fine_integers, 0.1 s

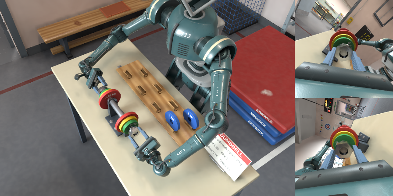R 512 -95 109, -2 100 0, 51 1 -86, 55. L 511 235 111, 1 -100 0, -86 0 51, 48. Base. Camera 853 856 1199, -35 -54 -76, -84 54 0
51200,-9502,10919,-15213,-4348,-4021,5542,51115,23478,11081,14150,-8018,8167,4802,0,0,0

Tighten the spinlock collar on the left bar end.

51355,-9430,11032,-15775,-124,98,3837,51074,23419,10973,12175,-12033,12177,3801,15,7,0
